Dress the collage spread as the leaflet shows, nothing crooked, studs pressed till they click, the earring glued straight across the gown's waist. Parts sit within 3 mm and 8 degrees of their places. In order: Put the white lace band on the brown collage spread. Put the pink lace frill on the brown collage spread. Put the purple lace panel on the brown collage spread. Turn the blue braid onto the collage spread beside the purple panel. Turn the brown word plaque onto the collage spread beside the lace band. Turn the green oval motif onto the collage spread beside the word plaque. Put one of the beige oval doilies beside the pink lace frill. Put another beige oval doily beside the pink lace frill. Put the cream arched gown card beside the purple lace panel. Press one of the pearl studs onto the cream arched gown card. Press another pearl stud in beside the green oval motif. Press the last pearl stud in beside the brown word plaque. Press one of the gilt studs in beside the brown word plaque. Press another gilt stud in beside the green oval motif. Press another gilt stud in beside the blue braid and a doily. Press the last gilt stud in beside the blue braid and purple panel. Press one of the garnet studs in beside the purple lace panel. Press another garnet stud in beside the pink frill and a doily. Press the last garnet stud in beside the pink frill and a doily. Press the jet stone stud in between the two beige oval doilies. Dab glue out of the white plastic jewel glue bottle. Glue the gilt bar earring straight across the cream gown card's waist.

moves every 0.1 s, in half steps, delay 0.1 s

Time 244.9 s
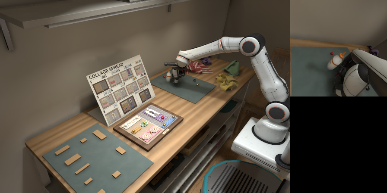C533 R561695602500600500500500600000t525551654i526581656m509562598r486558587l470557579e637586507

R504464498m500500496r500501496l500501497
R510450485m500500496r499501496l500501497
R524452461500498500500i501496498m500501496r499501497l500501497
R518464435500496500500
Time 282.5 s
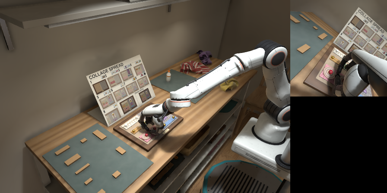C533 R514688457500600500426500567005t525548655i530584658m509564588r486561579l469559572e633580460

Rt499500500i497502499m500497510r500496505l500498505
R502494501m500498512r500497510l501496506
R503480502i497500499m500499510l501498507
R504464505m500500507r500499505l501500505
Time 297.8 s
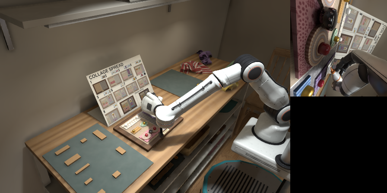C533 R524679507541538583410499544027t521541677i533589678m509589678r486560581l469559573e614595458

hold
hold
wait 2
R505496503
hold
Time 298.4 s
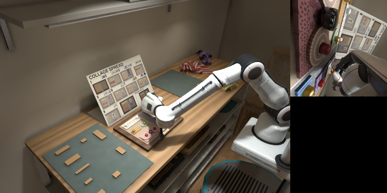C533 R524680507541538583410499544027t521541677i533589678m509589678r486560583l469558574e614595458

Rl501499501
R502498501
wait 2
R503480502499500502500
R504462508498500503500
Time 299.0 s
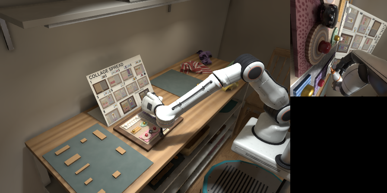C533 R524679507541538583410499544027t521541677i533589678m509589678r486560583l469558575e614595458

R509460526489502509500
R516474544478502514500
R520484559470502519500t501506499
R522488563468502522500t501507498m500496498r500500499l500501499
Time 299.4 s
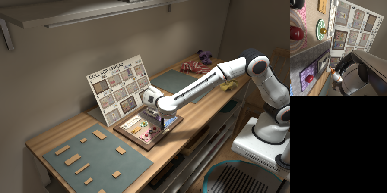C533 R526673512539547580411497545027t521541677i533589678m509589678r486560583l469558575e621589462

R521490565468504522500t501508498i499497500r500500498
R521490565468504522500t500508498r500501497l500501498
R521492565468502522500
R521492565468502522500i500497499
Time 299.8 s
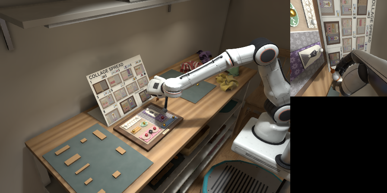C533 R529673524533567567412495548027t522542677i533590678m509589678r486560582l469558574e632580471

R523492566468502522500
R523492566468502522500
R523492566468502522500
R523494566470504523500
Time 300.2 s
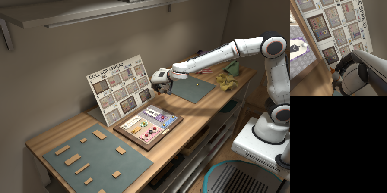C533 R532673538522585548414494551027t521542677i533589678m509589678r486561580l469559573e643575478

R523494566470504523500
R521494562471502521500
R520494557475502519500
R517496550477502516500
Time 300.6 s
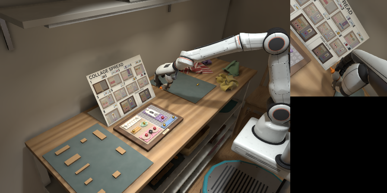C533 R536673552507597524416493554027t521542677i533589678m509589678r486561580l469559573e649573484

R516496547478502514500
R517498546480502515500
R517498546480504515500
R516498544480504515500
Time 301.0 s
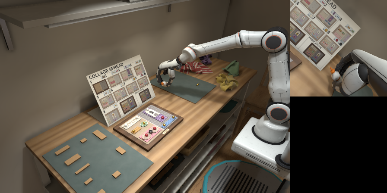C533 R539673562496600507418492557027t521542677i533589678m509589678r486561580l469559573e651573489

R516500547477502516500
R519500554473502518500
R522500561471504521500
R522500563468504522500
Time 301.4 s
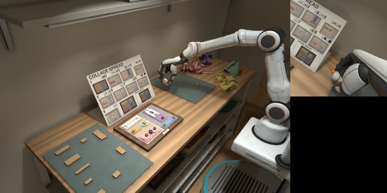C533 R541673572485598490420493559027t521542677i533589678m509589678r486561580l469559573e651576497

R521500565468502522500
R522502568468502522500
R523502566467504524500
R523504566467504524500
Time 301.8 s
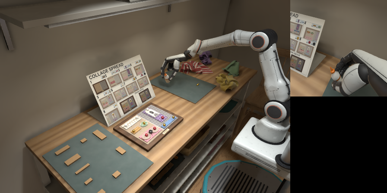C533 R545673585470590469422495562027t521542677i533589678m509590678r486561580l469559573e649582510

R521504565468504522500
R521506562468504522500
R521508562468504522500
R518512558469504520500
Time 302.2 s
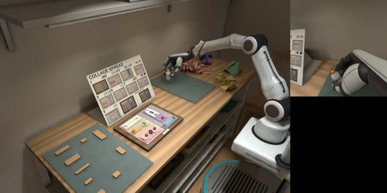C533 R548673598455574449424498565027t521542677i533589678m509590678r486561580l469559573e649593527

R516520547476504518500
R511536527486502510500
R503542507495502504500
R498532499
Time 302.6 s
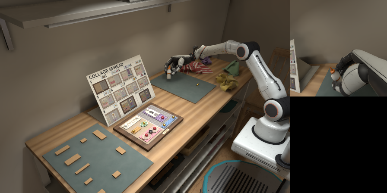C533 R551677608447558438425501566027t521542677i533589678m509590678r486561580l469559573e650607539

R501518498
Rt500506498m500496499l500501499
R501500498t500505499m500497499l501500500
Rr500499501l501500501
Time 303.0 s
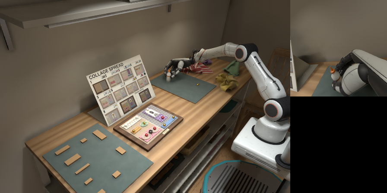C533 R551682609446558439425501566027t521541677i533589678m509590678r486561580l469559573e649609540

Ri500498499r500499502l501499502
Rt500503499i500499499m500498499r500500501l500500501
Rt500501500i500500501m500499500r500501499l500500499
Rt500499500i500501500m500501500
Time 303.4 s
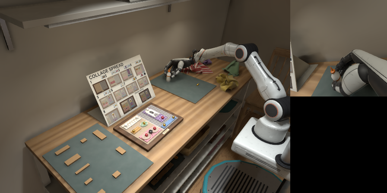C533 R551682609446558439425501566027t521541677i534589677m509590678r486560582l469558574e649609540

Rt500499500i500502500m500502500
Rt500498500i500503500m500503500
Rt500497500i500503500m500503500
Rt500493500i500508500m500508500r500499502l500499502
Rt500492500i500509500m500509500r499500505l500499505
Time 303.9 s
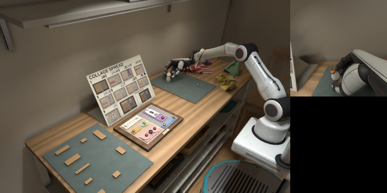C533 R551683609446558439425501566033t521538677i534592678m509593678r486561580l469559573e649609540

Ri500508500m500508500r500497508l502496506
Rr500499504l501498507
Rr500500503l501500504
Rr500500503l500501504
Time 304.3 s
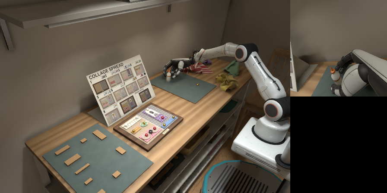C533 R551683609446558439425501566050t521531677i534602678m509602678r486558587l469555579e649609540

R501492498
R501476498r500500503l501500502
R501456498r500500503l501500502
R501438498
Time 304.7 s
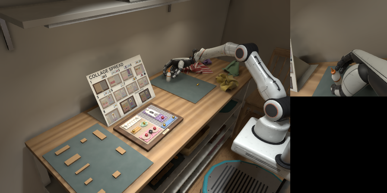C533 R551681609446558439425501566051t521530677i534602678m509602678r486559590l469556583e649608540

R501430498r500499502l500499501
R501428498r500499501
R501438498r500499501
R499452497l501500500
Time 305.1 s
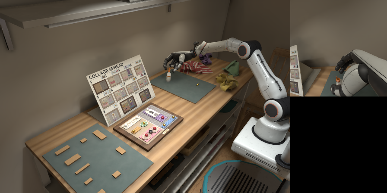C533 R551667609446558439425501567051t521530677i534602678m509602678r486558593l469555585e651603537

R499468497
R501484498
hold
hold
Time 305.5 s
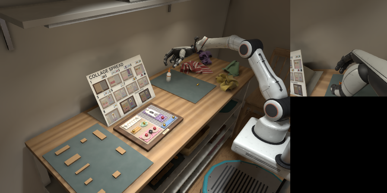C533 R551659608446558439425501566051t521530677i534602678m509602678r486558594l470555585e651601535

hold
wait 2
R499498497
hold
hold
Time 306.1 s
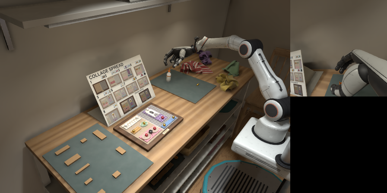C533 R551660608446558439425501566051t521530677i534602678m509602678r486558594l470555585e651602535

hold
Ri500501501
Rt500492502i498511503m499490495
Rt500477502i495526503m498473475
Rt500465500i491537499m499461448
Rt501464497i492530497m501471437
Rt501475496i493521495m502488456
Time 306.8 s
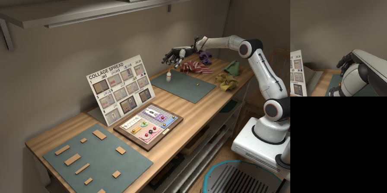C533 R551660608446558439425501566070t521509679i529628681m507574651r486558594l470555585e651602535

Rm501497483
Rm500501494
hold
Rt499505501i499498500m500501497
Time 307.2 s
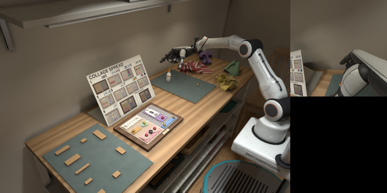C533 R551660608446558439425501566097t522485675i522645677m509561609r486558594l470555585e651602535

R506500494501500498500t499512502i499493501
R514502493505500496500t500517501i500489500
R520500492509500494500t500514500i500493499
R524502492510500492500t500510500i500496498
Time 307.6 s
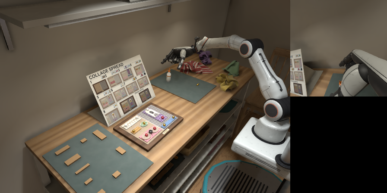C533 R552660608447559440425501566081t521496677i521635680m509562606r486558594l470555585e652600534

R528504490511498491500t500511500i500494499
R531506490512498489500t500514500i500489500
R535506487513500487500i500488500
R538506487516500487500t500509499i500488500
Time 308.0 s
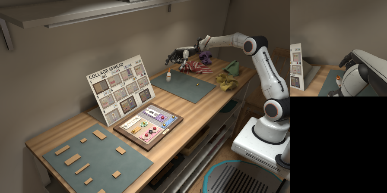C533 R557662607450566444425500566065t521509677i521628678m509562606r486558594l470555585e654595530

R539506485516498487500t500508494i500489494
R539508485516498484500t500510487i500488488
R539508485516498484500t500508486i501488480
R539506485517498485500t500503491i502489484
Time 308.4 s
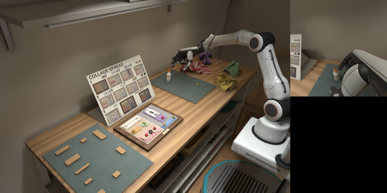C533 R567665604458578453425500566040t522524671i522609672m509562606r486558594l470555585e657588524

R539508485517498485500t502505490i502490491
R539508485515498486500t502510493i501490498
R539508485515498486500t502513494i501489500
R541510486516500484500i501489500
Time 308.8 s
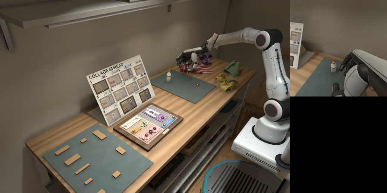C533 R576667602467587463425499566025t523532657i524595657m509562605r486558594l470555585e661582516

R539510485516500484500i501494499
R539508485517498485500t501503500i501496500
R539508485517498485500t500507500i500498500
R539510485516498484500t500498499i500497499
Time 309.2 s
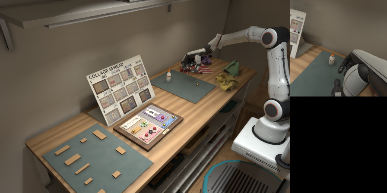C533 R584670600475593473425499566011t524542655i525586657m509562605r486558594l470555585e663577508

R537510484515500486500t500499500i500499500
R537510484515500486500t500503500
R537510484515498486500t500503499i500498499
R536512486515498486500t500502500i500499500
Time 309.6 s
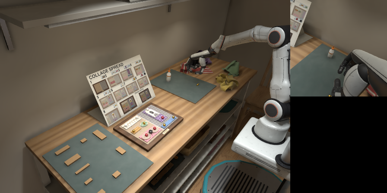C533 R594673598486598486425499566009t524543655i525585657m509562605r486558594l470555585e666573500

R535514487515500486500t500501500
R532518488513500487500t500503500i500497499m500500499r500500499l500500499
R524520490510498490500t500503500i500500499m500500501r500499500l501500500
R517522492507498493500i500501500l501500500
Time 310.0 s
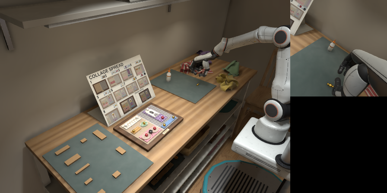C533 R602677596495600496424499565005t524547655i525584657m509562605r486558593l470555585e669571494

R511522495m500500501r500500501l500500501
R508522496502500497500
R506516499
hold
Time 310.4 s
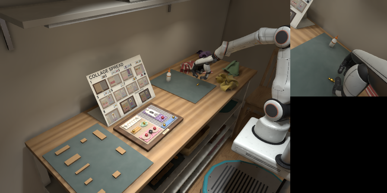C533 R604682595499600500424499565003t524549654i526585657m509561606r486557594l470555585e669570493

hold
hold
R498512499500498500500
R498528499500496500500
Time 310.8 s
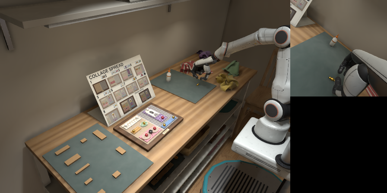C533 R605683595500600500424500565003t524549654i526585657m509561606r486557594l470555585e669571493

R500538500500496500500
R502536501502496501500
R500530500502496501500
R501522498
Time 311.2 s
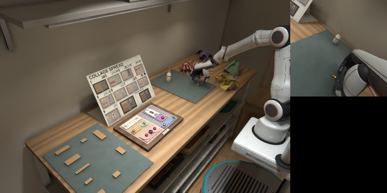C533 R604691595500600500422500562003t524549654i526585657m509561606r486557594l470555585e667572497

R501516498
R501512498
R501506498
hold
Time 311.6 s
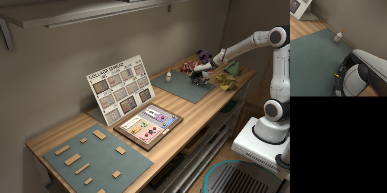C533 R604695595500600500421499562003t524549654i526585657m509561606r486557594l470555585e666573500

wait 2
Rt500505500i500495500
hold
Ri500495500
Rt500503500i501494500
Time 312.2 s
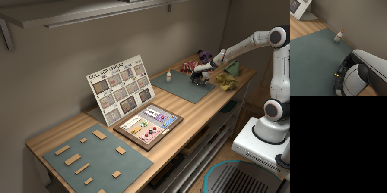C533 R604695595499600501421499562000t524552654i526582657m509561606r486557594l470555585e666573500

Rt500499500i500498499l500500499
Rt501502498i501497497m500501498r500500497l501500498
Rm500500496r500500496l501500496
Rt501504498i501496499m500499495r500500496
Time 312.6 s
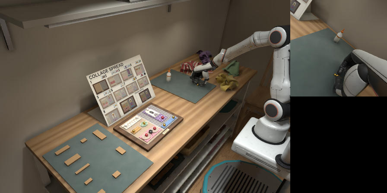C533 R604695595499600501421499562000t524552655i526579657m509561605r486557594l470555584e666573500

Rt500505498i500496499m500500495r500500496l501501496
Ri500495499m500500495r500500496l501501496
Rt500506498m500500495r500500496
R499488497t501507497m500500496r500501496l500501497
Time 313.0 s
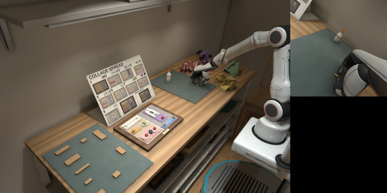C533 R604695595499600501421499562000t525552654i526579657m509562599r486557588l470556579e666573500

R498466496i501495497m500500496r500501496l500501497
R485450483m500500496r500501496l500501497
R465446459i501494497m500501496r499501496l500501497
R448458438
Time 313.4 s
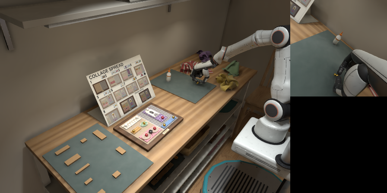C533 R603689594499600501421499562000t525553655i526579657m509561593r486558583l470558575e667571496

R437478426m500502498r499502498l500501498
R431494420
R428500417
R431498417m500501499r500502499l500501499
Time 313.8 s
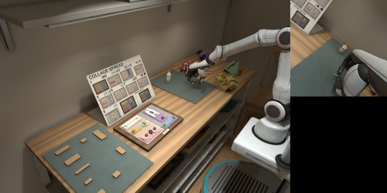C533 R590683579500600501422499562000t525553655i526579657m509563590r486559580l469559573e668569486

R431498417
R431498417
R428498417
R430498419
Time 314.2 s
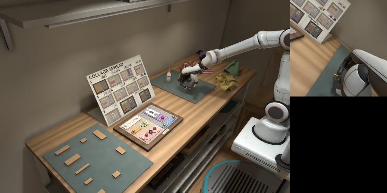C533 R575683561500600501421499562000t525553655i526579657m509564589r486561580l469560572e668568481

R430498419
R430498419
R430498419
R431498417
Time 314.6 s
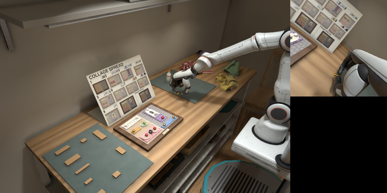C533 R561683545500600501421499562000t525553655i526579657m509564589r486561580l469560572e665569479

R431500417
R431500420499502502500
R431500420
R431498420
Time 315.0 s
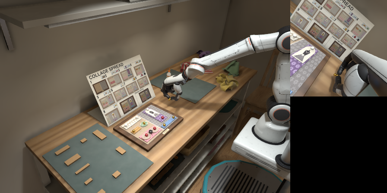C533 R543683525500600501422499563000t525553655i526579657m509564589r486561580l469560572e658570478

R432498418
R435498422
R437498426
R449506439
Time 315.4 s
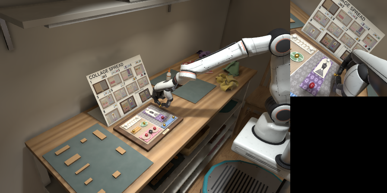C533 R530683509500600501422499563000t525553655i526579657m509564589r486561580l469560572e648572475

R468516459
R485516480
hold
R502498501
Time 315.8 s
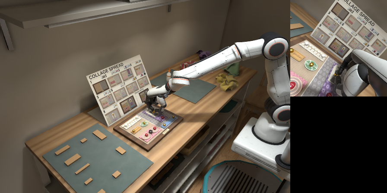C533 R520686497500600501422500563000t525553655i526579657m509564589r486561580l469560572e641575473

hold
hold
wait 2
R503498502
hold
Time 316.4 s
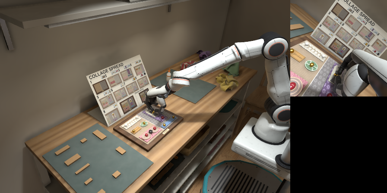C533 R519686497500600501422499563000t525553655i526579657m509564589r486561580l469560572e641575473

hold
hold
R503504499
R503510499
R503510499
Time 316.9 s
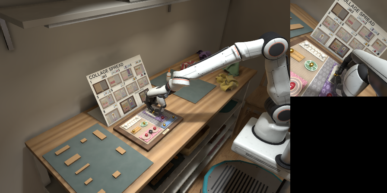C533 R520687498499600501422499563000t525553655i526579657m509564589r486561580l469560572e641575474

R502504501
R502502501
R503502499
R503502499
